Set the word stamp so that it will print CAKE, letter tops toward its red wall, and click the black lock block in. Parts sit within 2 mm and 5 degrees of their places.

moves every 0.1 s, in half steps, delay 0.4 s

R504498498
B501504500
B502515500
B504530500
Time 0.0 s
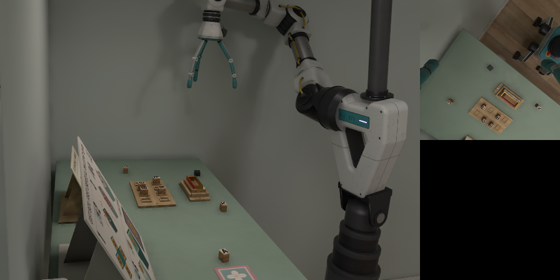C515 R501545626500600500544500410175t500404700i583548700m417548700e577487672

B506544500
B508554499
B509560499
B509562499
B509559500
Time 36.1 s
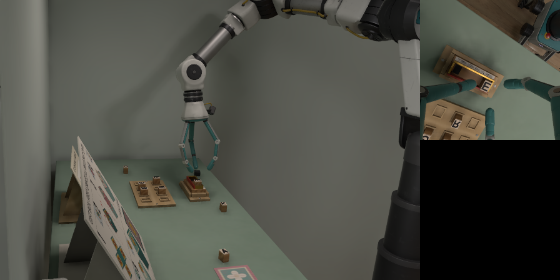C515 R500604575515598485530481407050t500468700i527516699m473516700e546472623

B532533499
B529529500
B518518500
hold
hold
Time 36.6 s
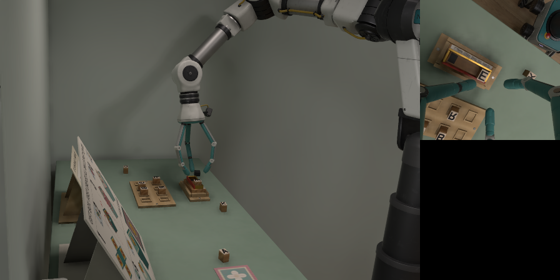C515 R497604567515598484530480407050t500468700i527516699m473516700e542472614

hold
hold
hold
hold
hold
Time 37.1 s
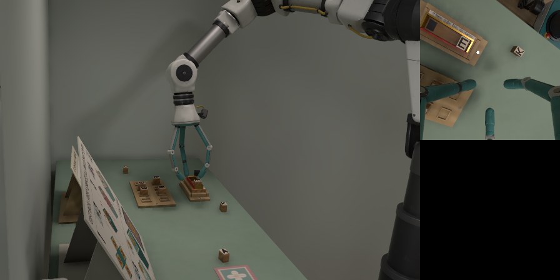C515 R494603554515598485530481406050t500468700i527516699m473516700e539473603

hold
hold
hold
hold
hold
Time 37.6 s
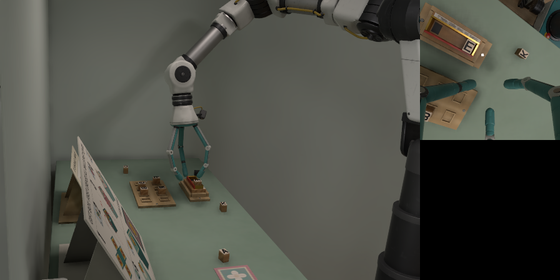C515 R493603556515598485530481406050t500468700i527516699m473516700e539472603

hold
Re504508504
R504494498e505512507
Re509516509
hold
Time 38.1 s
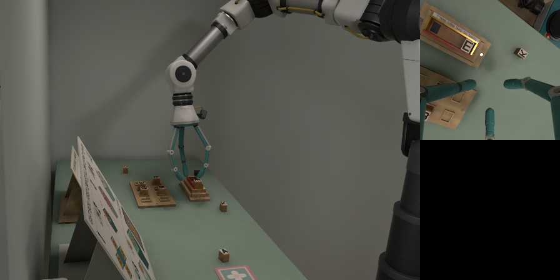C515 R493603555515598485530481406050t500468700i527516699m473516700e539472603

Re509522509
Re511526511
Re513534513
Re515534514
Re516536516
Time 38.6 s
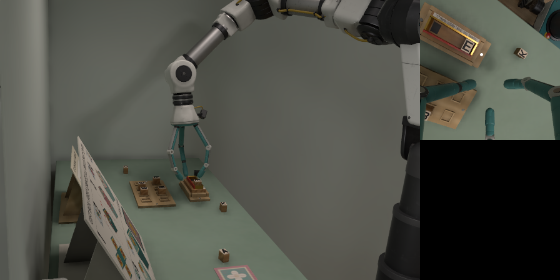C515 R493603555515598485530481406050t500468700i527516699m473516700e540474604

Re516538516
Re516540516
Re517540514
Re518546516
R502496498e520552518
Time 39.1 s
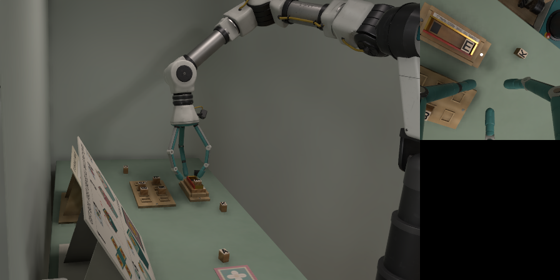C515 R493603555515598485530481406050t500468700i527516699m473516700e543479607

Re520558518
Re518560518
Re516558516
Re516560516
Re516562516
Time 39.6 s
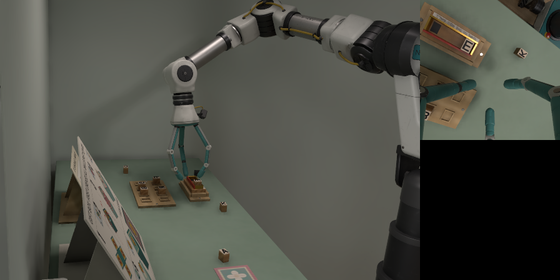C515 R493603555515598485530481406050t500468700i527516699m473516700e548488611

Re515566516
Re511560511
Re511564511
Re509572511
Re509574511
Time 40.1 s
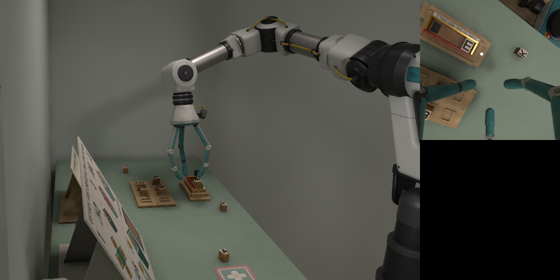C515 R493603555515598484530481406050t500468700i527516699m473516700e552501615

Re507572509
R504498498e503576506
Re501584506
Re500578504
Re500564502
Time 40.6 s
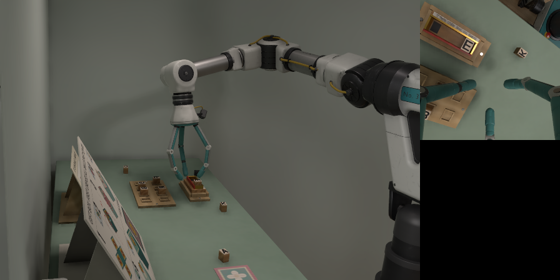C515 R493603555515598484529481406050t500468700i527516699m473516700e554516618

R504498498e498550500
Re498540500
Re498532500
hold
hold
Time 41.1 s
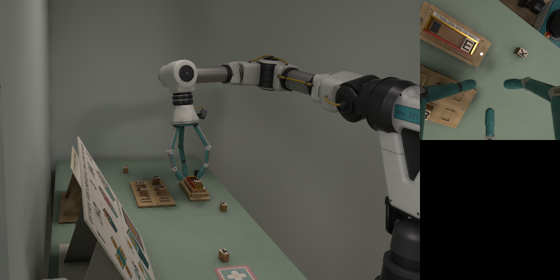C515 R493603555515598484529481406050t500468700i527516699m473516700e555533619

hold
hold
hold
R519500496500486504500e508546503
R535500492499470508500e512582503
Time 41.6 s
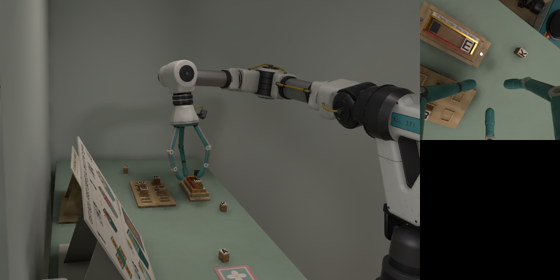C515 R493603555515598485529481406050t500468700i527516699m473516700e555539619

R552504487499446514500
R560504484498428516500e522586502
R568510483500408518500e526556505
R570514483502396520500e533534511
R568518485502390520500e533532509
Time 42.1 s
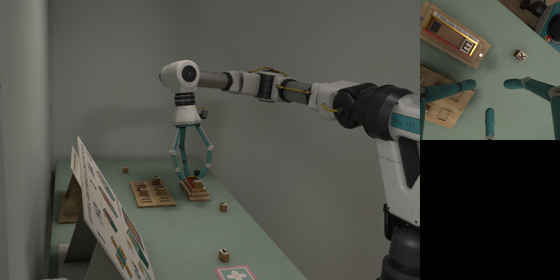C515 R495603555514598485536481409050t500468700i527516699m473516700e555544619

R562522484502392518500e533522511
R556526486505400515500e527518509
R547530489505412513500e525516507
R537534490505424509500e522524504
R529536493505438507500e520526502
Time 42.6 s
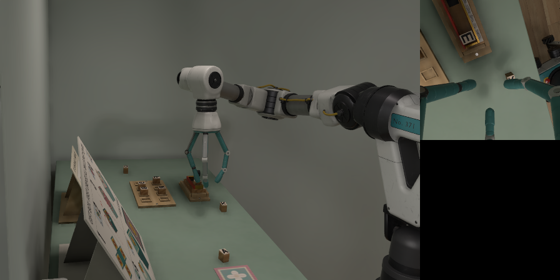C515 R508606552508599492587490451050t500468700i527516699m473516700e561558621

R519538494504454504500e518522502
R513534495502470502500
R506522497
hold
hold
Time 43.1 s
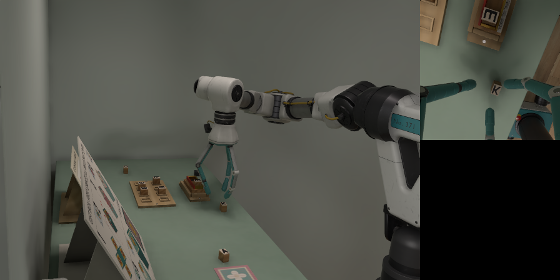C515 R517613550501600499599499513050t500468700i527516699m473516700e566561622

hold
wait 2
R502498498
hold
hold
R502510498502500502500t500507500i495497500m505497500
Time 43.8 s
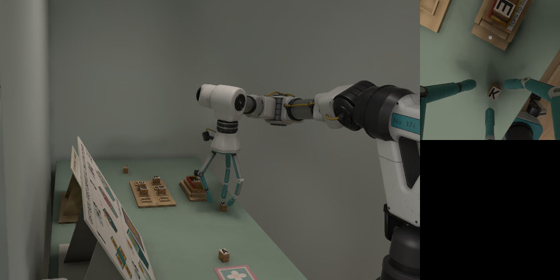C515 R518618550501600500597499526050t500468700i527516699m473516700e567562622

R502520496t500512500i490495500m510494500
R502522496t500513500i490494500m511494500
R502516498t500506500i490494500m510494500
R502508498t500506500i496497500m505497500
Rt500502499i499500499m502499499
R502500498t500506498i494498497m507497497
Rt500507497i489495496m511495496
hold
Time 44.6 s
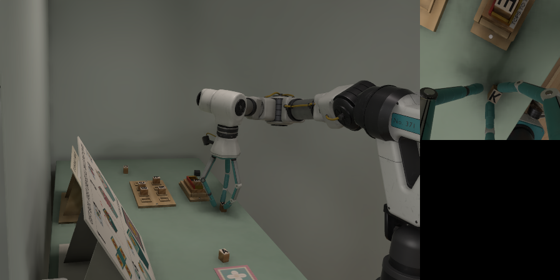C515 R518622550500600501597500526024t500482700i517509700m484509700e567563622

hold
hold
R502478498500504500500
R500456502500512500500
R491428513500536498500
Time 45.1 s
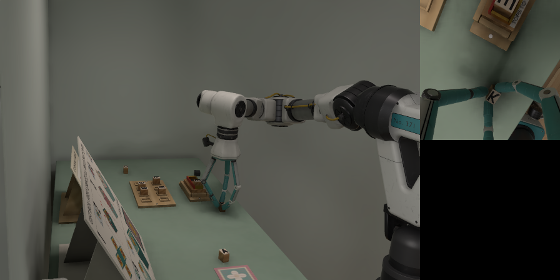C515 R518622550500600500597500526015t500491697i516506699m485505699e568563622

R479414528501564494500e488466503
R465414549503594490500e487460505
R453424564505614488500
R446440575509624489500
R444456581511624489500
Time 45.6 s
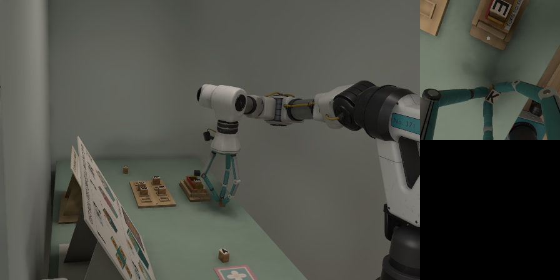C515 R518617551500600500598500519015t500491697i516506699m485505699e567562622

R443472583513616491500
R446488581513604491500
R451506571513586493500
R462524558513568495500
R476534534508542499500
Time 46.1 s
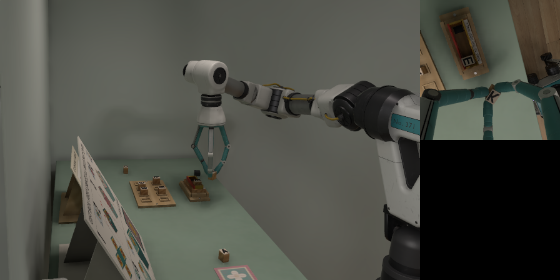C515 R508602564508600500581493442015t500491697i516506699m485505699e564556622

R492536515
R500526504
hold
hold
hold
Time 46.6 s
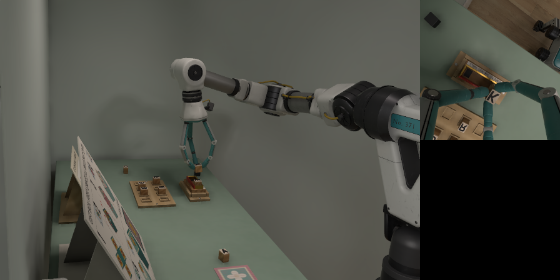C515 R498604579514599501532497405015t500491697i516506699m485505699e562554622

hold
R502500498
R502504498500498500500
R502508498500496500500
R502510500500494500500
R502512500500494500500
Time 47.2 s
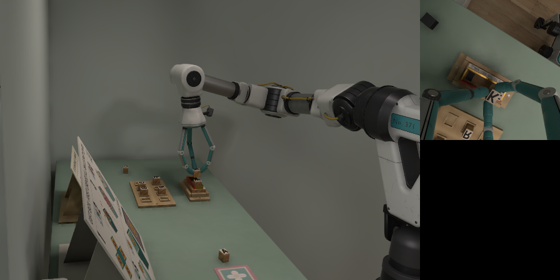C515 R498607579514599502530497405015t500491697i516506699m485505699e563555622

R502512500500494500500
R502510498
R502508498
R502506498
R502506498
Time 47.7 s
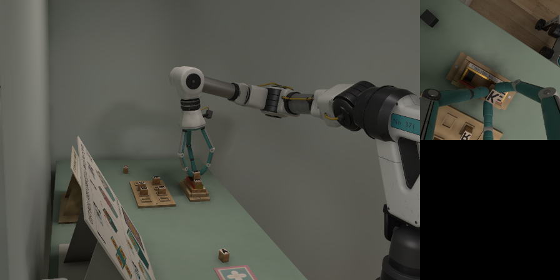C515 R498610579514599502533497406015t500491697i516506699m485505699e563555622

R500504496498500502500e504496502
R502504496498500504500
R504502496497498510500
R508504499494498516500
R512504499494500518500e545546509
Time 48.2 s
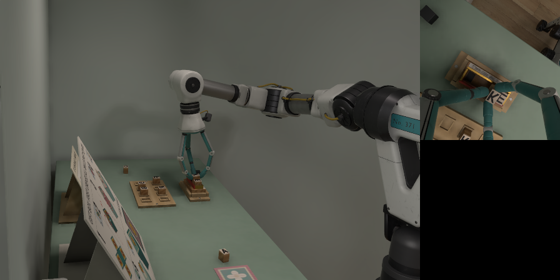C515 R498612579514599502534497406015t500491697i516506699m485505699e564556622

R512504499494500518500e545540509
R510502499497500514500e534526505
R506502499e518516502
Re508506501
R502500498
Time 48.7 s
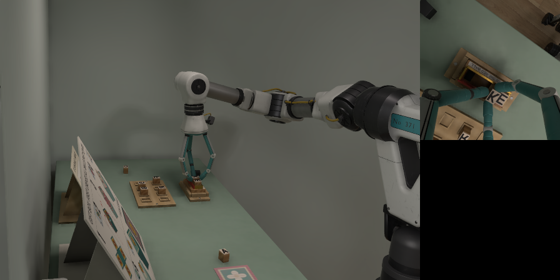C515 R498614579507600499535497407015t500491697i516506699m485505699e568561623

hold
hold
hold
hold
Ri494498498m506499498
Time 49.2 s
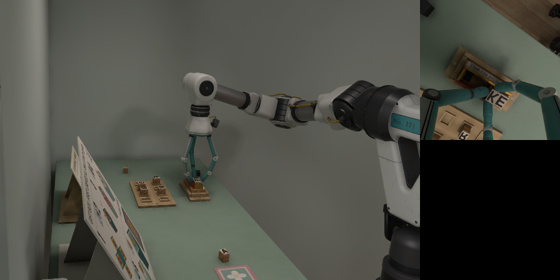C515 R498614579501600497536497407014t500491697i516506699m485504699e573564624

R502498498i499500500m501500500
Rt500499500i501500500m499500500
R502496498t500498500i501501500m499501500
Rt500497500i501501500m498502500
R504492498t500497500i502502500m498502500
R504478496500496500500t500490501i506505500m494505500e498484504
R505462488500486500500t500484502i510508501m490508501e493472505
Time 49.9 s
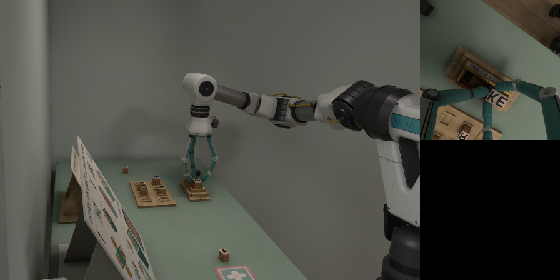C515 R498615579501600497536497407017t500491697i517506699m484504699e573564624

R510458463500460502500t500485502m491508501e485460505
R517462433500432502500t500491501i504504500
R523474410500404502500
R524480402500388502500t500498500m500501500
R524488404500380504500
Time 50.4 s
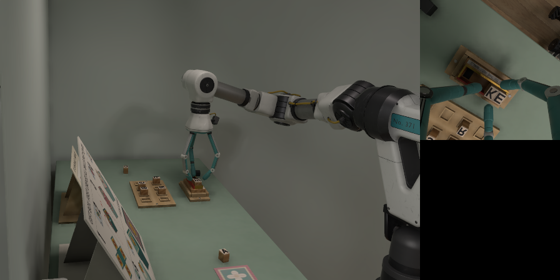C515 R499611578501600497540497408041t500475699i526513699m476512699e572562624

R523490408498376504500
R523492414498376502500
R520492418498376502500
R520494422498376502500
R520496424498376502500
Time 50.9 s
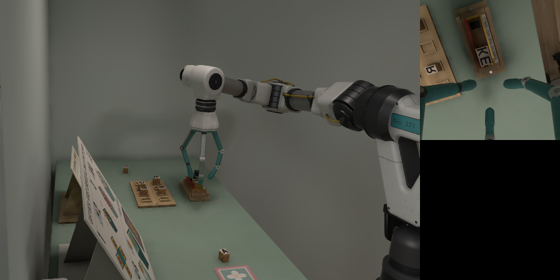C515 R503607559501600499591499460050t500469699i528515699m473515700e564552623

R520498426498376502500
R520498426498376502500
R520498426498376502500e455450465
R519498428498376502500
R519500428498378502500
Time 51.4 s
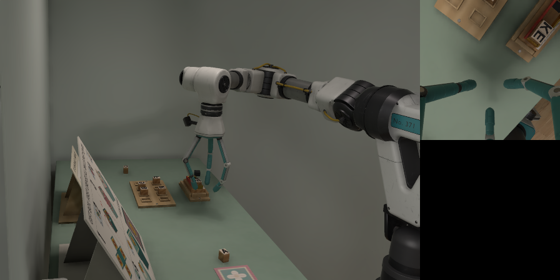C515 R507606542501600499587500549050t500469699i528515699m473515700e554538619

R517500427498376502500
R520500426498376502500
R520502426500376502500e455464449
R520502426500376502500
R520504424500376502500
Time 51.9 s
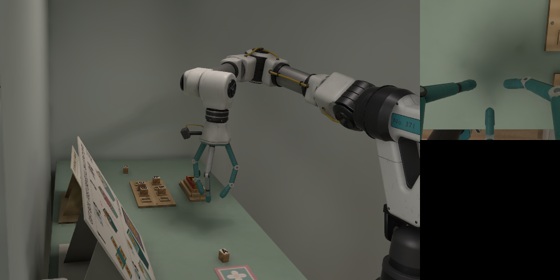C515 R510606526501600500513500599050t500469699i528515699m473515700e543525610

R518504421498376500500
R520506420498376500500e455480429
R521510416498378500500e455486429
R521512416500382500500e454492423
R523516416500392500500e458484417
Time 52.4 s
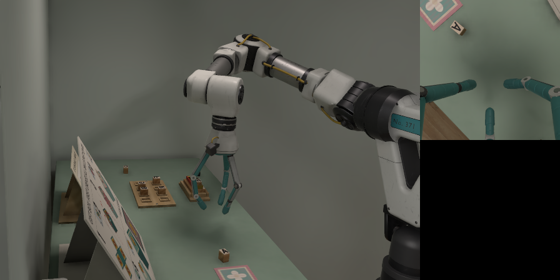C515 R514607510500600500429500570050t500469699i528515699m473515700e532515596

R520518420500402500500
R519524430498416500500
R516528439498430500500
R512532459498450500500
R508532477498468500500
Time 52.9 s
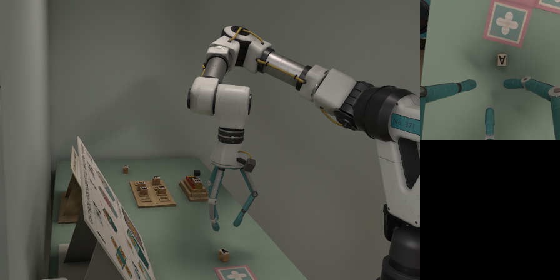C515 R518610493500600501400500490050t500469699i528515699m473515700e522509578

R505524490500484500500
hold
hold
hold
R504510498t500502500i498499500m503499499
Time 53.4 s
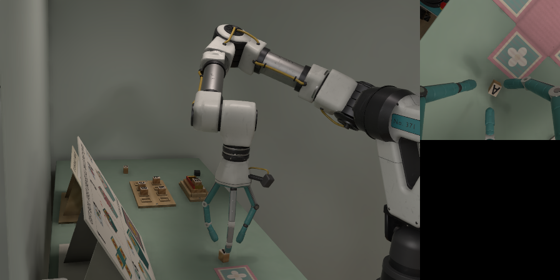C515 R521617482500600500414501450050t500469699i528515699m473515700e516509564

R506520497t500508500i493497500m508496499
R507524495t500511500i490495500m510494500
R504518496t500511500i490495500m509494500
R502508498498500502500t500501500i499500500m500499500
Rt500504499i494497498m506497498
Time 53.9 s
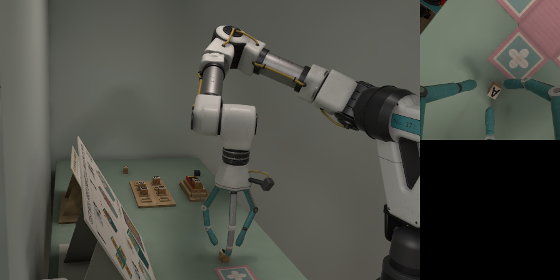C515 R521619482500600501414500448047t500470699i527515699m475515699e516510563

Rt500508498i490494497m510495497
Rm511494497
hold
R502496498
R502480500500504500500
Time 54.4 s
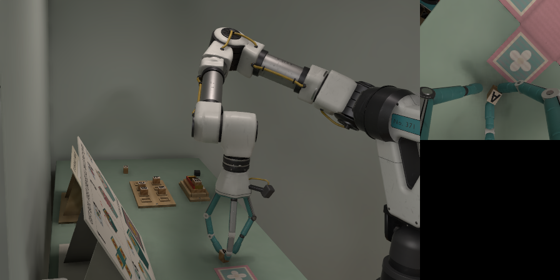C515 R521622482500600500414500448024t500482699i516509698m484508698e515511562

R502462504500514500500e510492521
R497442526500540500500e521488546
R491434551502568498500e533486576
R484438577502596496500m508499498e543492595
R481450591502614496500e550500604
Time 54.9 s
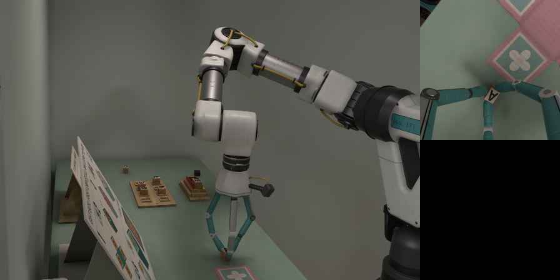C515 R521621482500600500414500449016t500489697i516506698m485505698e515511562

R480462594502624496500e554508604
R481470593504626496500e553516596
R481476589504626496500e551524588
R481482585506626497500e548528577
R482484581506626497500e549532573
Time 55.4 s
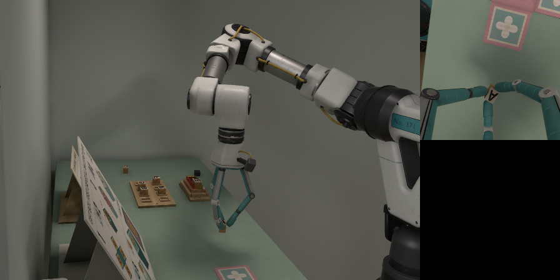C515 R518609495502600500400502507016t500489697i516506698m485505698e522508577

R482486579508626497500e547536569
R484486577508626497500
R484490577510628497500
R484490577510628497500
R484492577510626497500
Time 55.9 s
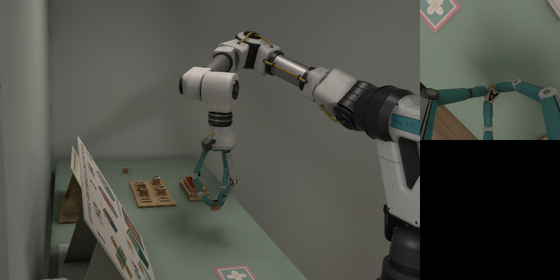C515 R513605514505600500447503585016t500489697i516506698m485505698e533513596

R484492577510626497500
R484494575512626497500
R482494575514626497500
R482496577514626497500
R484496579514626497500
